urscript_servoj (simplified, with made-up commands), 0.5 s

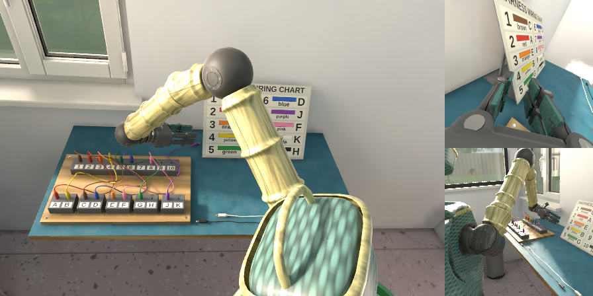R joints 138 9 4 100 -66 -95 -32, 672 -458 124, -42 -84 -34, -90 44 1, 32. Torso joints 465. Base. Camera 105 245 931, 37 -62 -69, -81 -58 10
servoj([2.4125, 0.1617, 0.0677, 1.7451, -1.1517, -1.6510, -0.5635])
rq_move(182)
set_torso([0.465])
set_base([0.000, 0.000, 0.0000])

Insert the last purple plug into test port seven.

servoj([2.2975, 0.2150, 0.0169, 1.6574, -1.2354, -1.5788, -0.5674])
set_base([0.000, 0.000, 0.0001])
